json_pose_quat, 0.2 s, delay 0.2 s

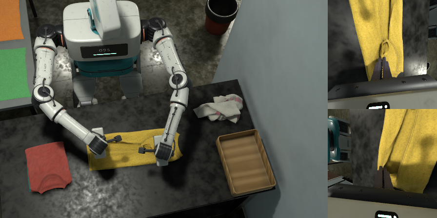R 460 -58 25, -44 0 -90, 90 3 -44, 3. L 533 202 28, -37 1 -93, -93 -3 37, 4. Base. Camera 1182 7 1882, -41 12 -90, 13 99 7
{"right": {"position": [0.460, -0.058, 0.025], "rotation": [0.159, -0.680, -0.699, 0.157], "gripper": 0.003}, "left": {"position": [0.533, 0.202, 0.028], "rotation": [0.129, 0.704, -0.685, -0.138], "gripper": 0.004}, "base": [0.000, 0.000, 0.000]}

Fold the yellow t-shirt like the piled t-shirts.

{"right": {"position": [0.464, -0.058, 0.029], "rotation": [0.123, -0.687, -0.706, 0.122], "gripper": 0.023}, "left": {"position": [0.538, 0.202, 0.032], "rotation": [0.112, 0.707, -0.690, -0.112], "gripper": 0.026}}
